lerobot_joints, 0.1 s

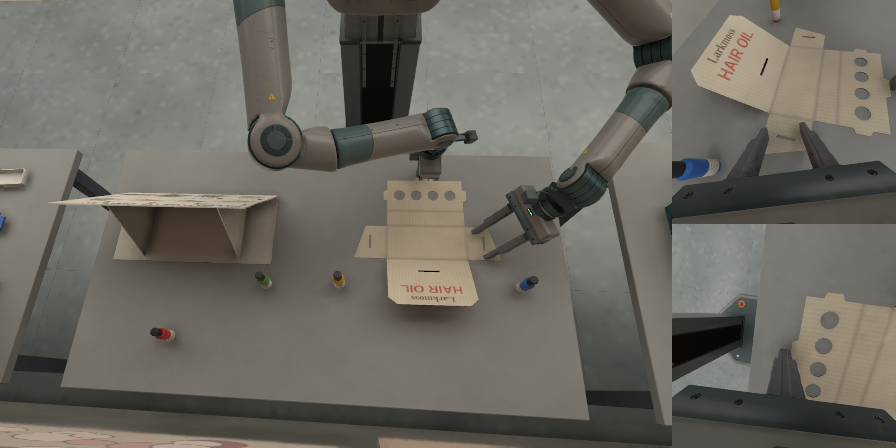R joints 64 -1 -107 102 -111 79 17, 331 118 863, -15 0 -99, 99 1 -15, 0. L joints 26 57 -52 103 -100 49 -42, 527 266 868, 21 -55 -81, -94 -35 0, 58. Torso joints 866. Base. Camera 879 -19 1858, -37 -8 -93, -5 100 -6
{"right_j1.pos": 64.1, "right_j2.pos": -0.7, "right_j3.pos": -106.6, "right_j4.pos": 102.5, "right_j5.pos": -111.0, "right_j6.pos": 78.7, "right_j7.pos": 17.1, "right_grip.pos": 0, "left_j1.pos": 26.3, "left_j2.pos": 57.3, "left_j3.pos": -51.7, "left_j4.pos": 103.0, "left_j5.pos": -100.1, "left_j6.pos": 49.3, "left_j7.pos": -42.3, "left_grip.pos": 45, "t1.pos": 865.8, "forward.pos": 0.0, "left.pos": 0.0, "turn_left.pos": 0.0}

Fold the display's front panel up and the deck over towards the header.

{"right_j1.pos": 64.6, "right_j2.pos": -0.6, "right_j3.pos": -106.3, "right_j4.pos": 102.5, "right_j5.pos": -110.8, "right_j6.pos": 79.0, "right_j7.pos": 17.1, "right_grip.pos": 0, "left_j1.pos": 26.2, "left_j2.pos": 56.5, "left_j3.pos": -52.3, "left_j4.pos": 102.1, "left_j5.pos": -101.6, "left_j6.pos": 49.3, "left_j7.pos": -42.0, "left_grip.pos": 45, "t1.pos": 864.5, "forward.pos": 0.1, "left.pos": 0.1, "turn_left.pos": 0.0}
